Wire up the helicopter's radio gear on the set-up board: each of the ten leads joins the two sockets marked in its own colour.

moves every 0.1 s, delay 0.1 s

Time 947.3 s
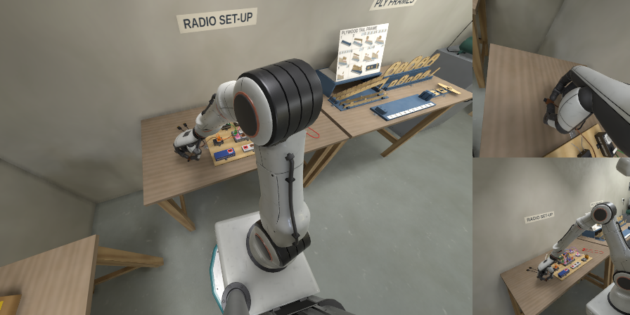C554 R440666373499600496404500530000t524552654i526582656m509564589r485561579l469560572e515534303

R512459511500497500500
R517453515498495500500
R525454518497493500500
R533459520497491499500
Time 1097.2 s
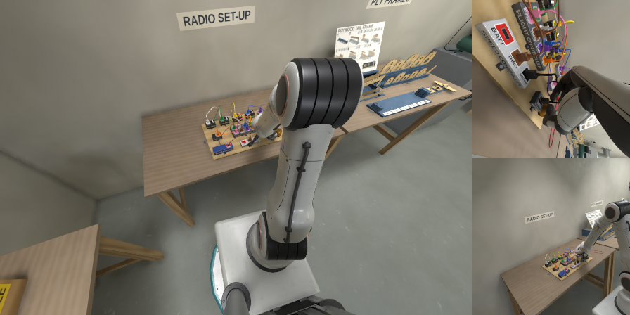C554 R554664422563574523465501594003t525549655i525584657m509562606r486557594l470556585e531535310

hold
R502500501t500505500i501495500
R503501503
Ri500494500
Rt500503500i500494500
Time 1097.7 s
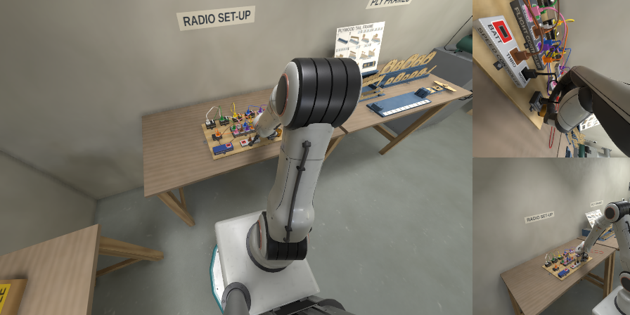C554 R555665423563574523466501594000t524554655i526579657m509562605r486557594l470556585e531536310

Rt500498500i500494500
R499500499t501503498i501495497
R499501498t502512494i503488492m500500496r500500496l500500497
R499503497t503520490i504482488m500500495l501500496
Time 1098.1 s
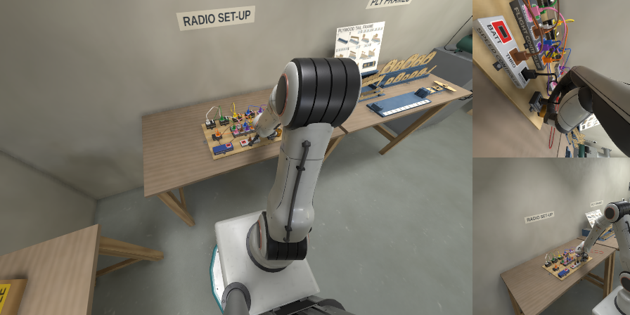C554 R555665423563574523466500594000t525553655i526577657m509562604r486557593l470556584e531536311

R498505497t503524487i504478485r500500496
R498507497t503524487i504477485m500500495r500500496l501501496
R499510497r500500496
R499510497i505476484m500500496r500501496l501501497
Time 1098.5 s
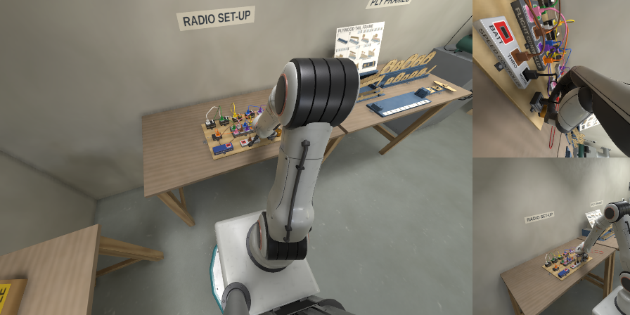C554 R554665423563574523466500594000t523554654i527577658m509562598r486557588l470556579e531536311

R500510497m500500496r500501496l500501497
hold
R500506497m500500496r499501496l500501497
R500502497m500500496l500501497
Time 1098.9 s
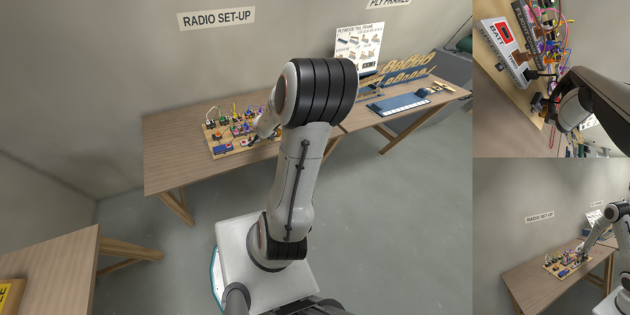C554 R554665423563574523466499594000t523554654i526578658m509562593r486558583l470558575e531536311

R500501497
Rt505524487m500501497r500502498l500501498
hold
hold
R500500499t505520489i505479486m500501499r499502499
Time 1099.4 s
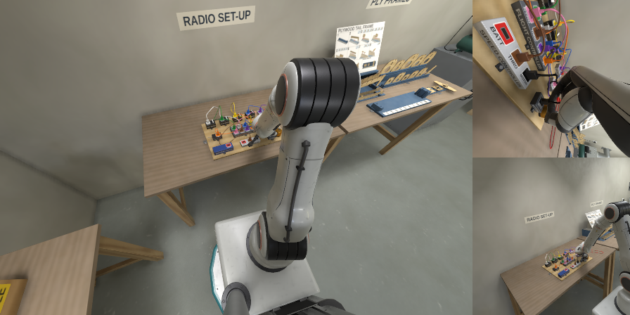C554 R554665423563574523466500594000t523555655i526578658m509563589r486560580l469559572e531536311

R500499500t504516491i504483489
Rt503512494i503486492
R501498499t503510495i503488493
R501497499t502509496i502490494
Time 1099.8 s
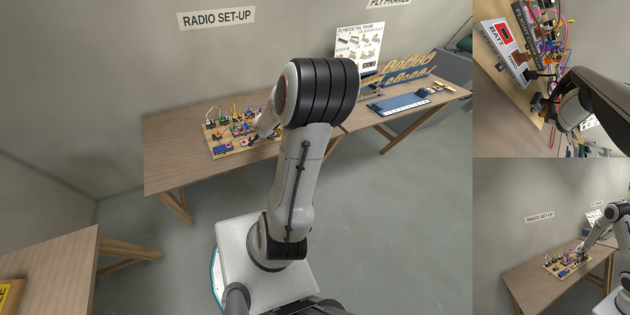C554 R554665423563574523466500594000t523554655i526577658m509564588r485561579l469559572e531536311

R500496499t501508497i501491495
Rt501507497i501492495
Rt501506497
Ri502493496
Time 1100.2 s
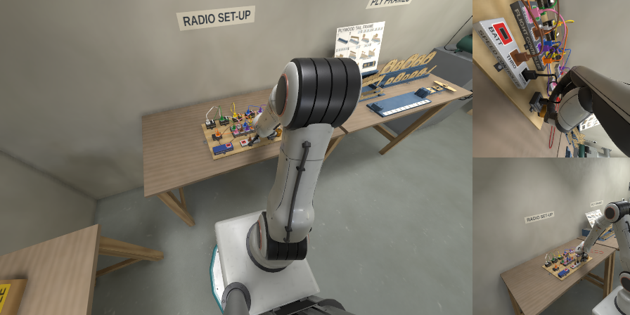C554 R554664423563574523466500594000t525554655i526577658m509564588r485561579l469559572e531535310

Ri501493496
Rt500505497m500500501
Rt500502498i500498497m500499504r500499502l501499502
Rt500496499i500505498m500497507r500498505l501498504
R501499499t500491501i499511499m500498515r501495510l501497510
Rt500491500i499511500r500497511l501498506
hold
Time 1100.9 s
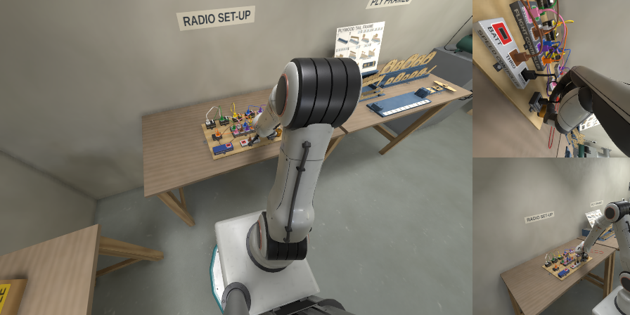C554 R554664423563574523466500594000t525550655i526582656m509561597r486558585l469557577e531535310

Rt500498499i499503500m500501503r500500503l500500502
Rr500500502l501499503
R500499500l500500502
R499499499l501500502
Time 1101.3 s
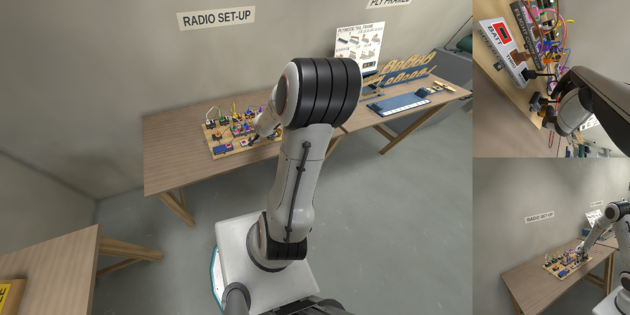C554 R554664423563574523466500594010t525544654i525589656m509562605r486557593l470555583e531535310

R498498498
R494495497m499501500
R489492496
R483486494i500499500
